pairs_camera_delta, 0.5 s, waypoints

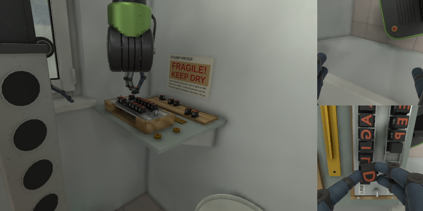R -107 -85 830, -7 96 28, -66 16 -74, 19, tips 0 -20 145, 12 16 147, -12 17 147. L -430 10 735, 19 82 53, -67 51 -54, 126, tips 0 75 145, 12 -74 147, -12 -74 147. Base. Camera 309, 4 -95 -31

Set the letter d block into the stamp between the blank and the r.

R: position x=-35 y=+22 z=-38 rotation rx=-0.8 ry=+6.8 rz=+2.5 grip=-15 thumb thumb_x=+0 thumb_y=+5 thumb_z=-1 index index_x=+0 index_y=-5 index_z=-1 middle middle_x=+0 middle_y=-4 middle_z=-1 | L: position x=+0 y=+0 z=+0 | base forward=+0 left=+0 turn_left=+0.0
